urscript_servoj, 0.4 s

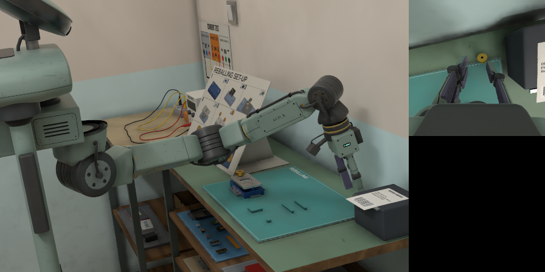R joints -23 82 62 81 -67 -104 -39, 854 -146 61, 25 -5 -97, -19 -98 0, 40. Torso joints 583. Camera 111 -1446 638, 26 92 -27, 95 -30 -11
servoj([-0.3939, 1.4380, 1.0898, 1.4109, -1.1638, -1.8214, -0.6786])
rq_move(170)
set_torso([0.583])

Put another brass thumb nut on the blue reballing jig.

servoj([-0.2129, 1.5803, 1.2105, 0.9782, -1.3695, -1.8722, -0.7714])
set_torso([0.580])
